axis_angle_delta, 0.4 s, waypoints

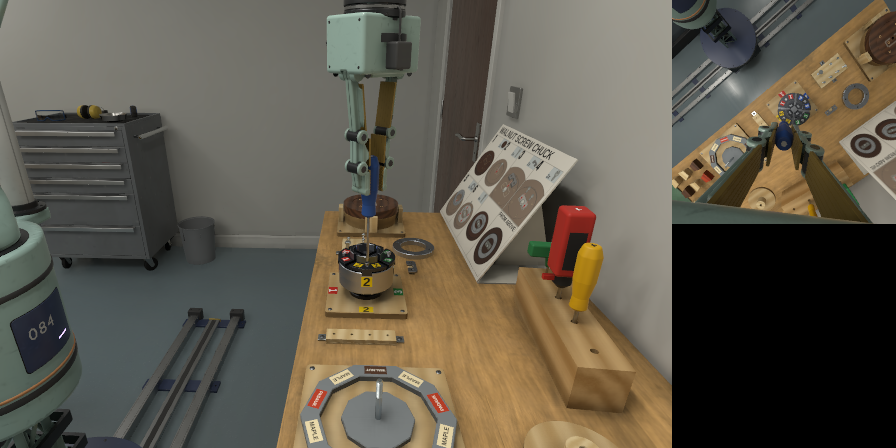R 755 26 243, 0 0 -100, 73 68 0, 25. Camera 731 -645 432, -4 93 -38, 100 5 0

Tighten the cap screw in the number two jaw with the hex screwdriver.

position: -0.1 0.0 -0.6; rotation: 0.00 0.00 1.00 16.5; gripper: 0.0
